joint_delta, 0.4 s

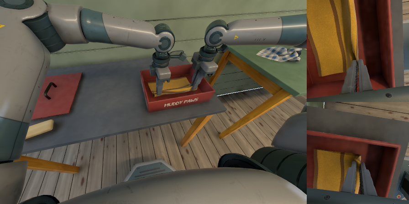R joints 119 57 -116 121 -78 81 -33, 504 -317 60, 1 0 -100, -100 -4 -1, 10. L joints 107 2 -99 99 105 -79 6, 496 -115 61, 1 0 -100, -100 -3 -1, 5. Torso joints 540. Base. Camera 129 -16 459, 60 -11 -79, -18 -98 0

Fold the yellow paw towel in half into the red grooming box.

R493518484543478484526496 L490496490538485519540499 B500500500
